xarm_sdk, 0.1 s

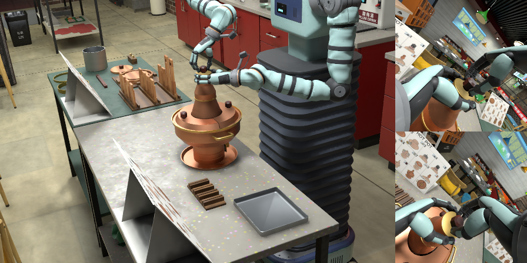R 431 0 1125, 0 0 -100, 100 -6 0, 24, tips 11 20 104, 18 58 105, 3 56 104. L 430 1 1103, 25 -97 -4, -96 -25 9, 52, tips 13 -7 105, 18 -71 105, 4 -72 106. Base. Camera 1073 1561 1687, -32 -84 -44, -92 39 -7
right.set_servo_cartesian([431.2, 0.0, 1124.7, 179.8, 0.2, 86.5])
right.set_gripper_position(256)
right.move_thumb(11.2, 20.4, 104.2)
right.move_index(18.2, 58.4, 104.9)
right.move_middle(3.5, 56.3, 104.1)
left.set_servo_cartesian([430.0, 0.8, 1103.5, 112.6, -84.5, -7.9])
left.set_gripper_position(544)
left.move_thumb(13.0, -7.4, 104.9)
left.move_index(18.3, -71.4, 105.5)
left.move_middle(3.8, -71.9, 105.8)
base.move(0.0, 0.0, 0.0)

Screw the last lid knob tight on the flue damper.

right.set_servo_cartesian([431.0, 0.5, 1125.2, 179.9, 0.3, 86.5])
right.set_gripper_position(345)
right.move_thumb(11.9, 16.4, 104.2)
right.move_index(18.3, 61.8, 104.9)
right.move_middle(3.5, 60.1, 104.6)
left.set_servo_cartesian([429.8, 0.7, 1103.5, 112.3, -84.5, -7.6])
left.set_gripper_position(390)
left.move_thumb(14.1, -27.4, 102.7)
left.move_index(17.9, -56.3, 103.4)
left.move_middle(4.3, -64.8, 105.0)
